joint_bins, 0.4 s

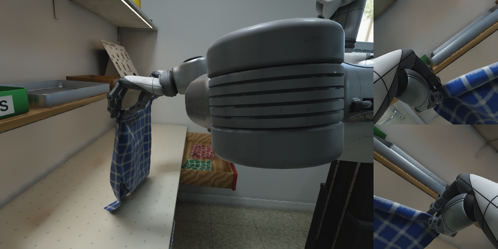R joints 45 27 -34 128 -1 -99 50, 656 -126 1195, 52 0 -85, 85 0 52, 0, tips 17 41 134, 25 55 135, 6 56 135, -12 51 132. L joints 72 63 -77 133 12 -82 97, 654 159 1184, 53 0 -85, -85 0 -53, 0, tips 18 -44 133, 24 -59 135, 6 -60 134, -11 -56 131. Torso joints 798. Base. Camera 422 685 1313, 9 -96 -26, -99 -11 7

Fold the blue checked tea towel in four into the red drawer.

131 127 129 128 129 125 127 0 128 128 128 128 128 128 128 128 128 128 128 128 130 130 131 128 132 131 126 0 128 128 128 128 128 128 128 128 128 128 128 128 128 128 128 128
